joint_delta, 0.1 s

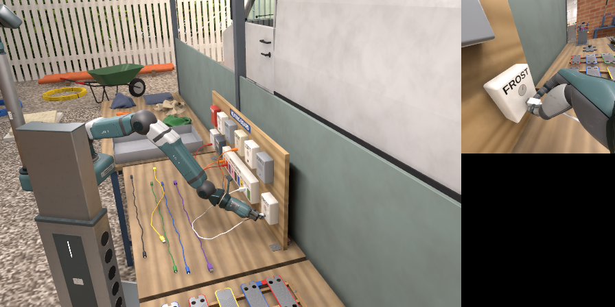R joints 97 68 76 -27 65, 8 -774 128, 48 -65 -59, -80 -60 2, 6, tips 16 33 124, 15 62 126, 7 45 63. Torso joints 707. Base. Camera -1258 -963 964, 89 21 -40, 21 -98 -4

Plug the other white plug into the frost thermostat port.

R501499502499500504t500497500i500503500m500500500 B500500500
